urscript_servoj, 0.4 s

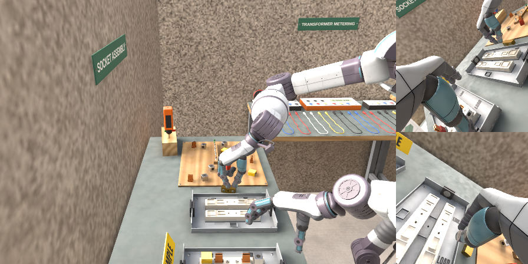R joints 85 28 -85 109 33 -84 81, 673 51 930, 0 0 -100, 100 2 0, 0, tips 22 47 154, 24 70 155, 9 54 93. L joints 62 89 -70 131 25 -26 50, 557 345 971, 31 -4 -95, -84 45 -30, 119, tips 22 14 152, 30 -130 154, 6 -130 154. Torso joints 514. Base. Camera 698 1068 1592, 9 -91 -41, -100 -9 -1
servoj([1.4904, 0.4845, -1.4874, 1.9055, 0.5745, -1.4718, 1.4114]) # right
rq_move(255) # right
set_thumb([0.022, 0.047, 0.154]) # right
set_index([0.024, 0.070, 0.155]) # right
set_middle([0.009, 0.054, 0.093]) # right
servoj([1.0811, 1.5600, -1.2227, 2.2841, 0.4404, -0.4527, 0.8646]) # left
rq_move(0) # left
set_thumb([0.022, 0.014, 0.152]) # left
set_index([0.030, -0.130, 0.154]) # left
set_middle([0.006, -0.130, 0.154]) # left
set_torso([0.514])
set_base([0.000, 0.000, 0.0000])

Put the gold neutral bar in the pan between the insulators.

servoj([1.4928, 0.5388, -1.4617, 1.9644, 0.5683, -1.5800, 1.5037]) # right
rq_move(227) # right
set_thumb([0.021, 0.033, 0.153]) # right
set_index([0.023, 0.084, 0.155]) # right
servoj([1.0823, 1.5608, -1.2216, 2.2854, 0.4418, -0.4534, 0.8639]) # left
set_base([0.000, 0.000, -0.0001])
